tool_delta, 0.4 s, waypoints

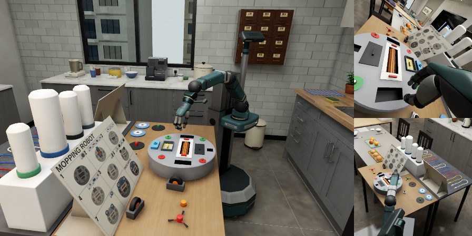R 39 503 1126, 0 100 -1, -69 -1 -72, 22, tips 15 28 124, 24 65 125, 7 66 125. Base. Camera 1495, 1 37 93, 100 -2 0

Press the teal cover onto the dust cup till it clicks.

R501500500500500500501t500500500i500500500m500500500 B382492583
